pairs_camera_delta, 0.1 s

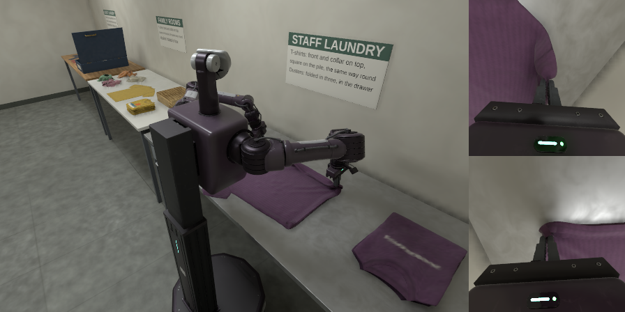R 504 134 1314, 19 76 62, -78 51 -38, 4. L 173 -86 1601, 37 66 65, 48 -73 47, 5. Base. Camera 1693, -4 -84 -54

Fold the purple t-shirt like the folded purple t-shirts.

R: position x=-5 y=+3 z=-4 rotation rx=+1.6 ry=+0.7 rz=-1.7 grip=-1 | L: position x=-22 y=+13 z=-15 rotation rx=+2.2 ry=+1.3 rz=-2.3 grip=-3 | base forward=+0 left=+0 turn_left=+0.0
